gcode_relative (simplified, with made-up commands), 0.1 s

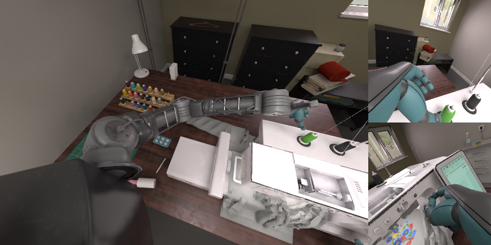R 636 -161 285, 20 80 -56, 97 -23 1, 0, tips 32 78 94, 30 110 121, 5 40 64, -9 37 58. L 717 221 442, 53 -54 -65, -72 -70 -1, 50, tips 15 -14 124, 24 -79 125, 6 -79 125, -10 -41 66. Base. Camera 179 69 846, 15 55 -82, 97 -26 0

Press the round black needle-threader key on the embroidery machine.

T1 G91 G1 X-2.7 Y-3.7 Z0.0
T2 G91 G1 X0.0 Y0.0 Z0.0 A0.0 B0.0 C0.0 S50.1
